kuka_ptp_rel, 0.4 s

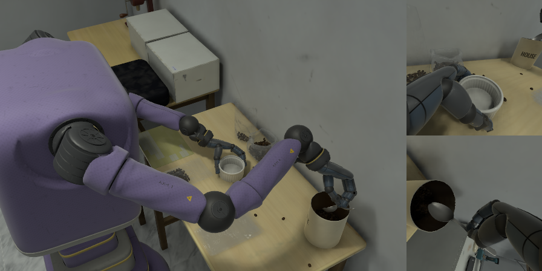R joints 62 39 -44 72 5 -89 14, 622 -500 208, -23 -66 -71, 96 -29 -4, 0, tips 18 37 103, 26 43 104, 7 43 104. L joints 42 6 -62 70 31 -28 65, 526 -106 29, -8 -73 -68, -99 12 0, 82, tips 17 9 104, 26 -89 107, 7 -89 107. Torso joints 332. Camera 36 -916 1020, 32 67 -67, 89 -46 -3

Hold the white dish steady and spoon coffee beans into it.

R: PTP_REL {A1 -0.80, A2 -4.88, A3 -8.77, A4 -5.72, A5 -11.87, A6 0.26, A7 1.33}
L: PTP_REL {A1 -0.02, A2 0.00, A3 0.03, A4 0.05, A5 -0.06, A6 -0.03, A7 0.03}
L: GRIP(66.4)
